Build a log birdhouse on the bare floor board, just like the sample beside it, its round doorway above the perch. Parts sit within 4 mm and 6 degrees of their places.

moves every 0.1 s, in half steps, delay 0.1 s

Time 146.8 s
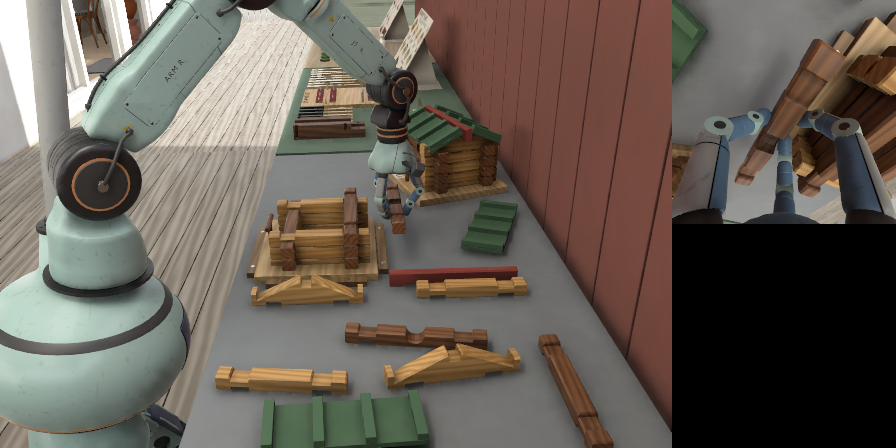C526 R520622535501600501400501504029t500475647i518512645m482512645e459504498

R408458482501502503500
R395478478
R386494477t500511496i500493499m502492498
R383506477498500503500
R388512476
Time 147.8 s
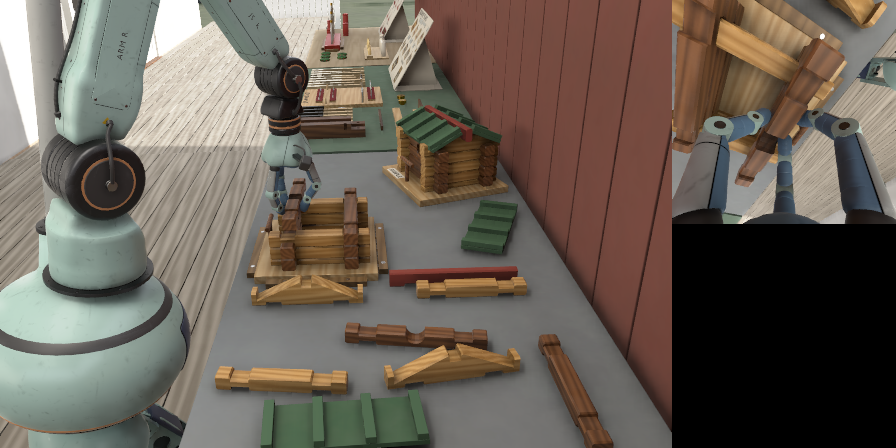C526 R471619525499600501400499505029t500475647i518512645m482512645e434488487

hold
hold
R499510502505498503500
R499520502508498503500
R500522500506498502500
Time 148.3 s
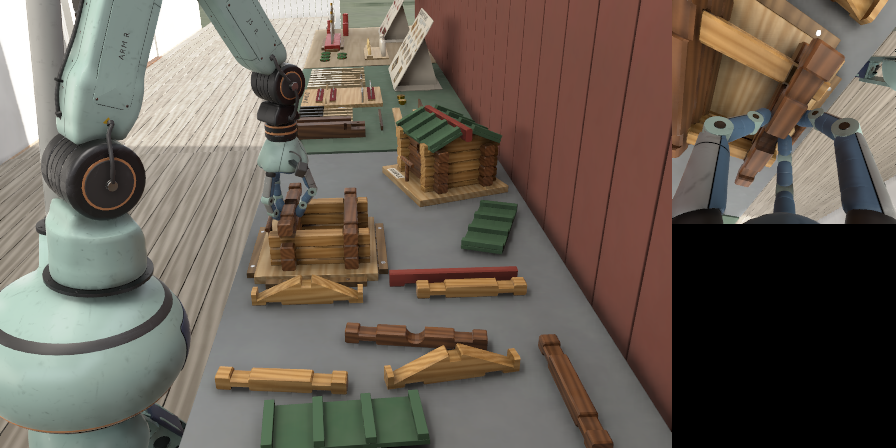C526 R470622525497600503400497504029t500475647i518512645m482512645e436489488

R500520500
R500514500
R500510500
hold
hold
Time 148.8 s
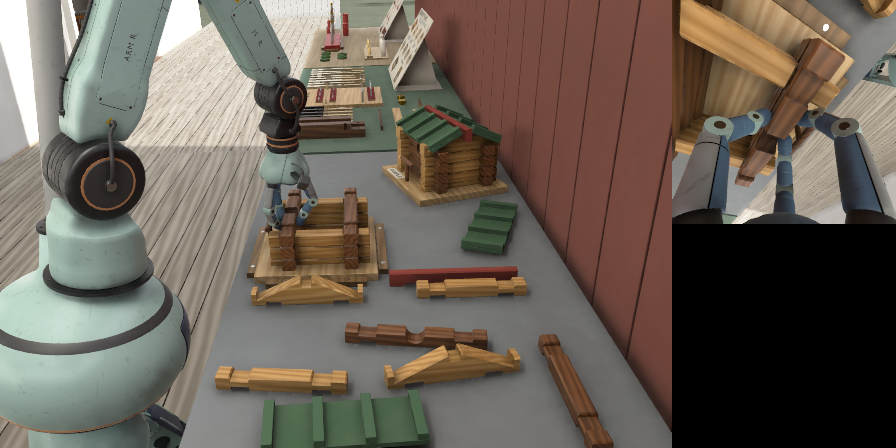C526 R470626525497600505400496504029t500475647i518512645m482512645e438490490

R500500500
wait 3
Rt500510496i499496499m502495498
R500502500t500504499i500497500m501497500
Rt500499500i501500500m499500500
R500504500t500497500i503501500m497501500
Rt500495500i505502500m495502500
R500502500t500494500i508503501m492504501
Rt500496500m492503501
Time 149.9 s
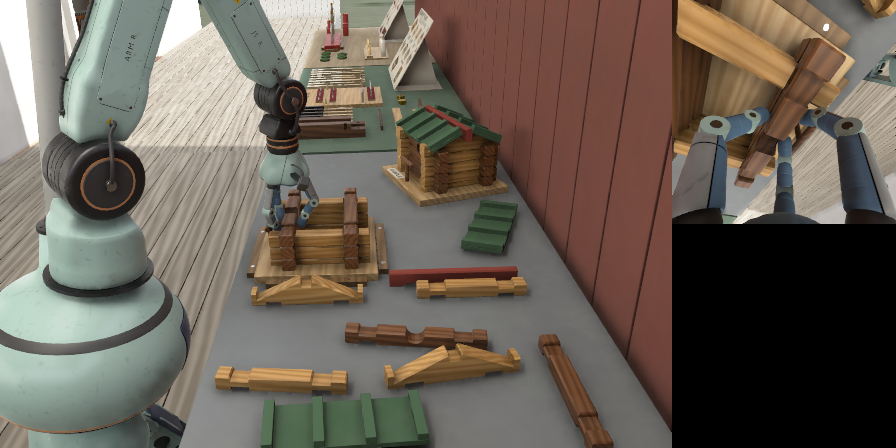C526 R470626525496600505400496504043t500469647i524515646m476515646e438491490

Rm496502501
Rt500500499
Ri501500500
R500498500
hold
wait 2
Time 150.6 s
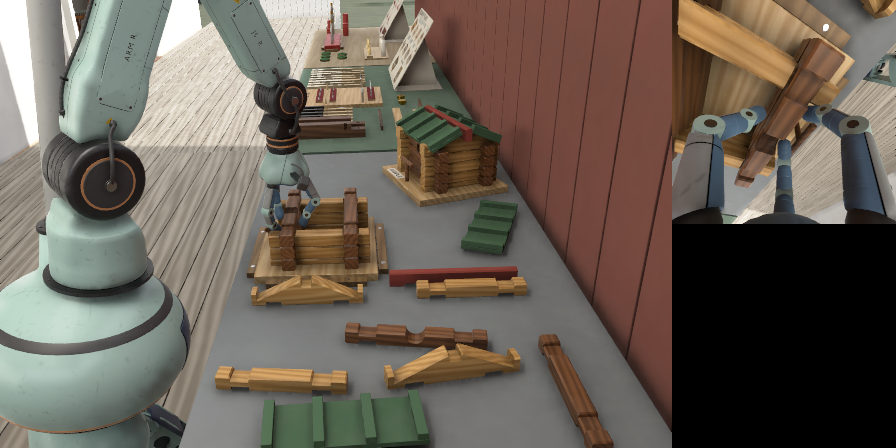C526 R470626525496600505400496504047t500468646i527516647m473516647e438490490

R500480500
R499460497500502500500
R503456485500508500500
R508462467498518499500t500498500i502501500m498501500
R517478435497536501500
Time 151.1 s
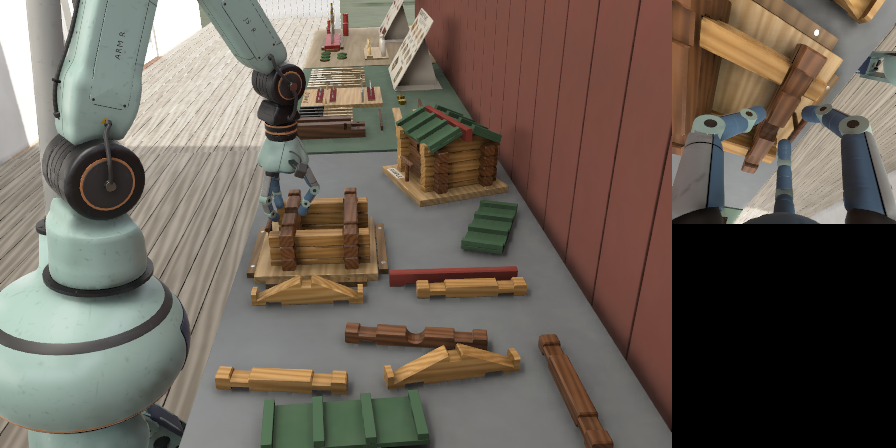C526 R470617522497600505401497511048t500468646i527516647m473516647e432487484

R525494404496550502500
R527504383496558502500m499500500
R526508378494562501500
R521516375494560501500
R517522374496558499500
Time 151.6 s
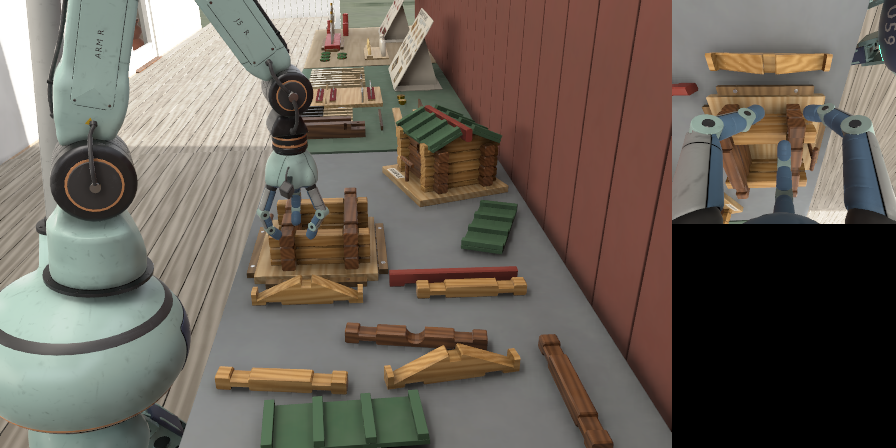C526 R477618492497600504420496559051t500466646i529517647m471517647e430485476

R513526372494558498500
R507528370493556500500
R500530373494556501500
R495530370496558499500
R489530372496558499500
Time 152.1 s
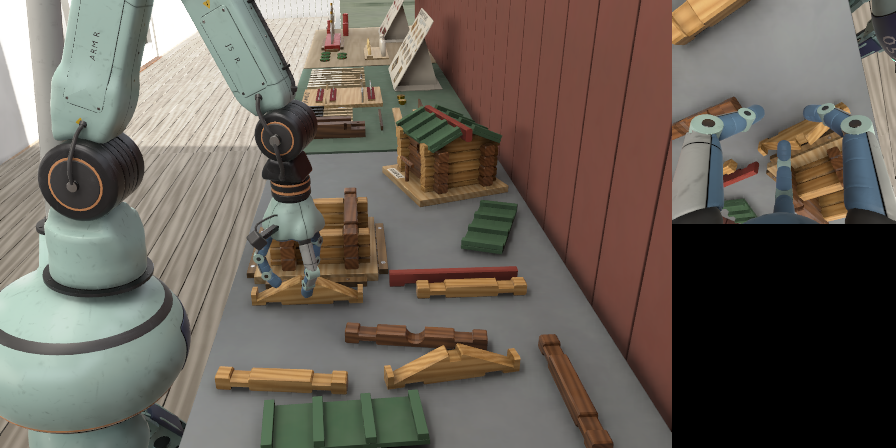C526 R478625457499600503462497592051t500466646i529517647m471517647e438487469

R484530379493558500500
R485530392493554500500
R488526410496544499500
R489520433496532499500
R493514460497520501500
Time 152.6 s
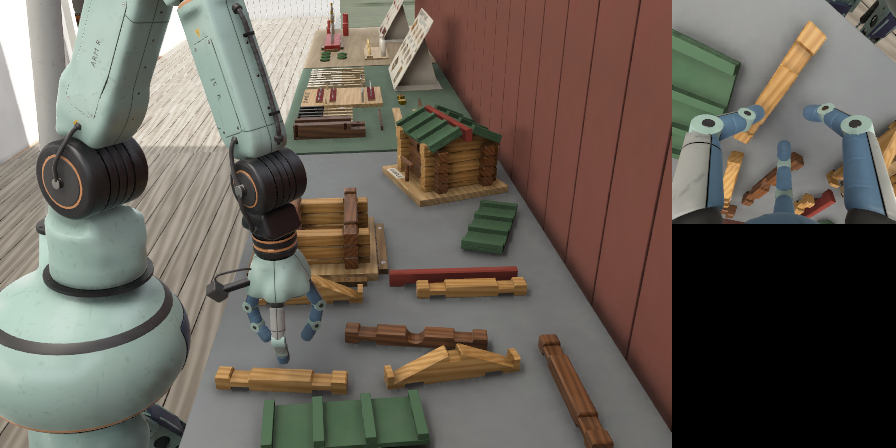C526 R475632431500600501505499600051t500466646i529517647m471517647e446492457

R498508482497510501500
hold
hold
hold
R496512502
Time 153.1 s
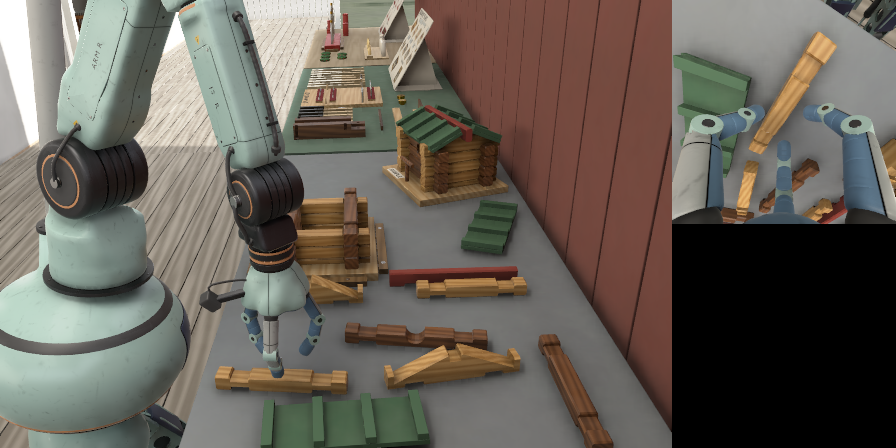C526 R475633429500600500510500600051t500466646i529517647m471517647e448492455

R493526503
R495534504
R498538503t500504500i496497500m505497500
R500532500
R500522500t500504500i496498500
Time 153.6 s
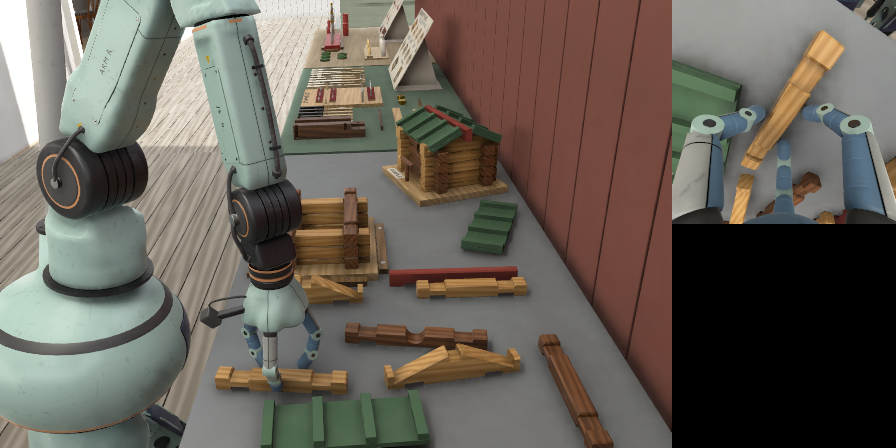C526 R474641429500600500510500600044t500469646i526515647m474515647e455497451

Rt500504500i496498500m505497500
Rt500504500i496498500
R500500500t500504500i496498500m505497500
Rt500499500i496497500m502499500
Ri496497500m500500499
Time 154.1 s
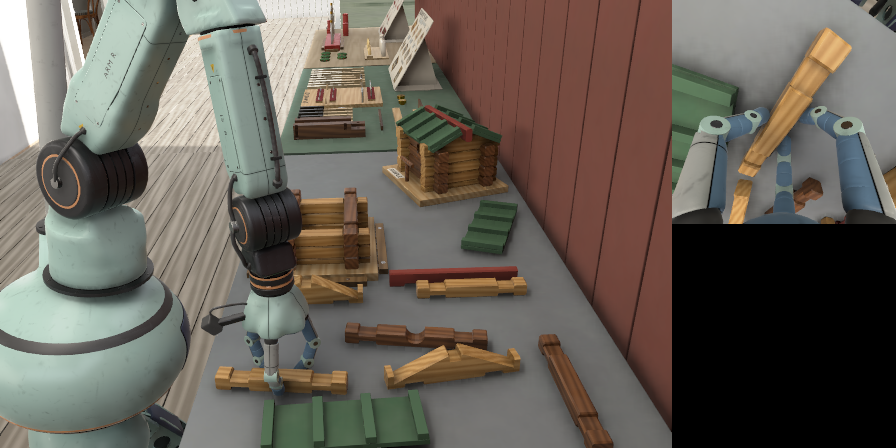C526 R474643430500600500510500600035t500472647i521512647m479513647e456498451

Ri495497500
Ri499499500m501499500
Rt500505499i496497498m505496499
Rt500508498i493495496m509494497
Rt500509498i492494496m509494496
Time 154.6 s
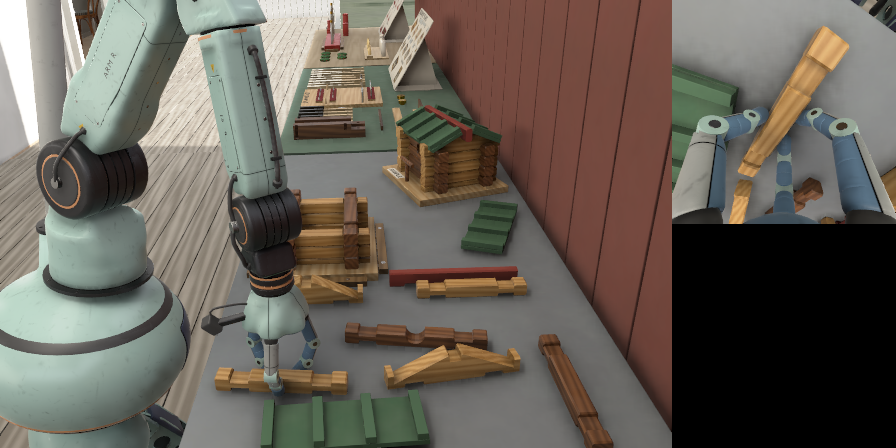C526 R474643430500600500510500600029t500472646i517511646m483511646e456498451

Rt500509497
Rt500509497i497494498m504495498
Rm502494499
Rt500508497i498494498
R500498500
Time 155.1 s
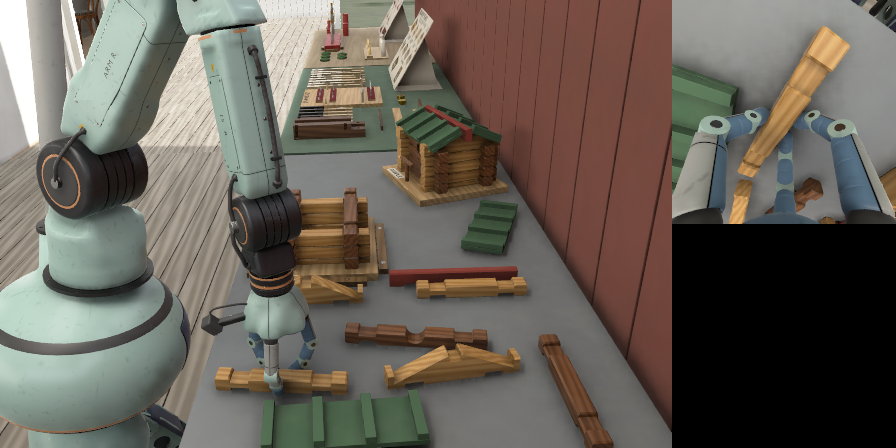C526 R474643430500600500510500600025t500473647i514510645m486510645e456498451

R501484506i499493498m501493498
R503468514
R508462542
R516460570
R522460594500498500500
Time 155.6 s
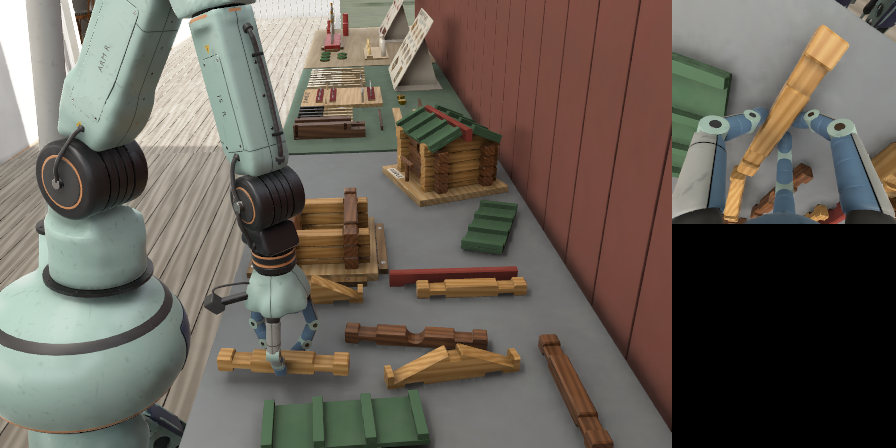C526 R476635438500600499510501600025t500472647i514509645m486509645e449492459

R523460606t500510497i500494499m500494499
R520460614500498500500
R520460614
R518462613502498501500
R517462615502496501500
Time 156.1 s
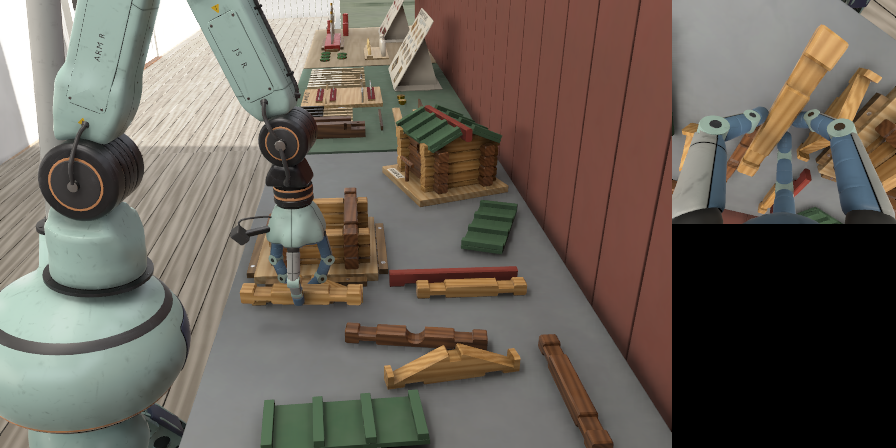C526 R481624468500600497508502600026t500472647i515509645m486509645e437487473

R516462616
R513464614502498501500
R511466618502498501500
R510470619
R507482620503498499500
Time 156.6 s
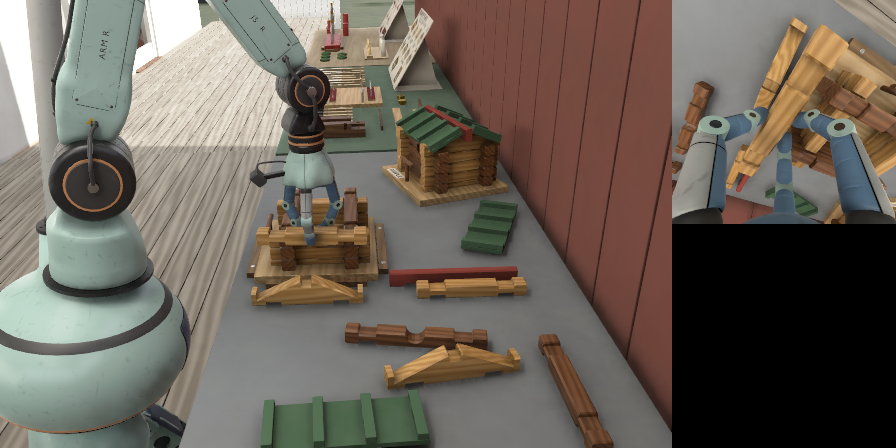C526 R485615499500600496506503600026t500472647i515509645m486509645e433486479

R506494621502496501500
R505500623
R505502623502498501500
R503502622502496501500
R502502616
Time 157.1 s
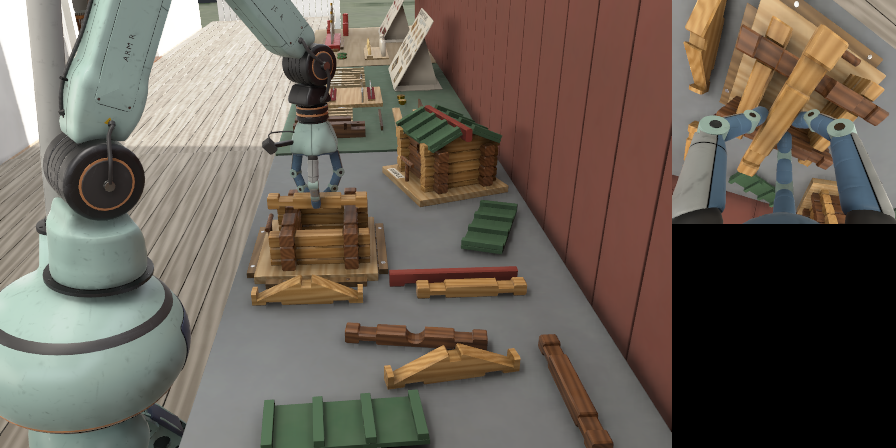C526 R486614532500600496503504600026t500472647i515509645m486509645e440492492

R502504605
R501508585502498501500
R501514556
R501518532
R501512513
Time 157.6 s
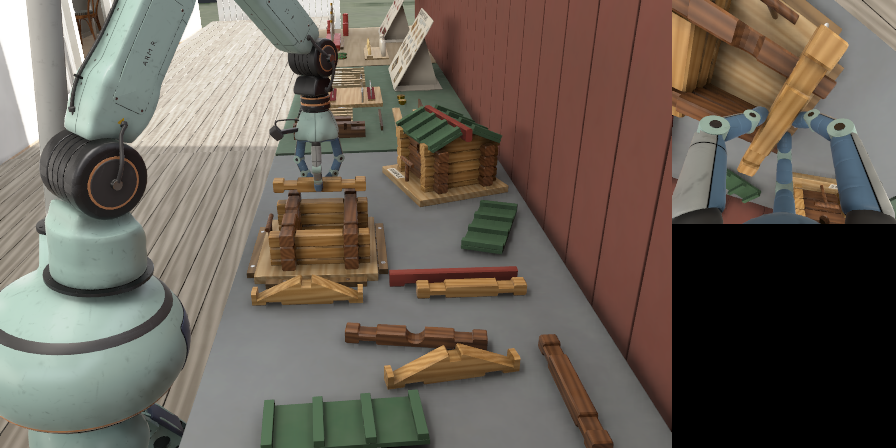C526 R486617552500600496502504600026t500472647i515509645m486509645e445498503

hold
hold
hold
R502510501499500497500
R503520502
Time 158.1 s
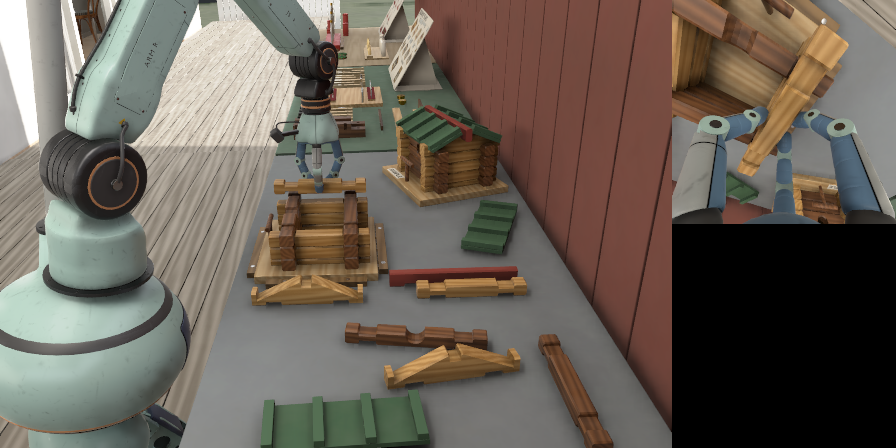C526 R486618552501600496502504600026t500472647i515509645m486509645e445498504

R502522504498500499500
R502518501
R500512500
R500508500
R500504500t500511496m499494499
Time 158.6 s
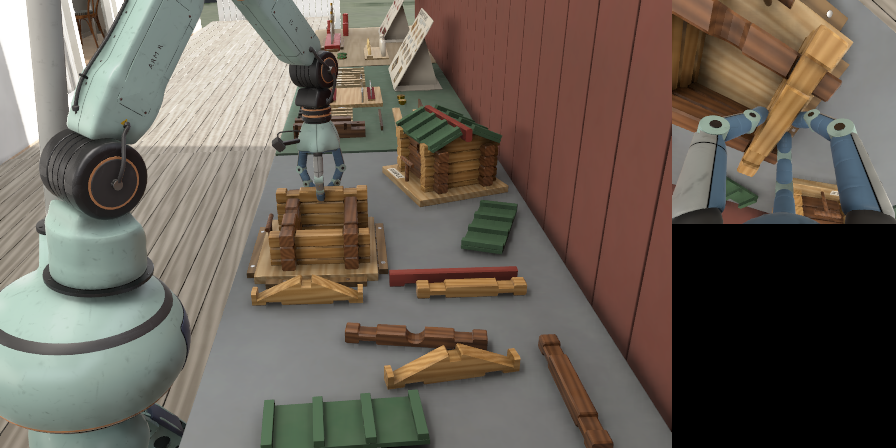C526 R487622553501600496502504600026t500472647i515509645m486509645e447500506

R500502500
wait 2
Rt500505498i500497499m500497499
Rt500499500i500499500m501500500
Rt500498500i502501500m498501500
Rt500496500i504502500m496502500
Rt500494500i512506501m488506501
Ri512506501m488506501
Rt500501500
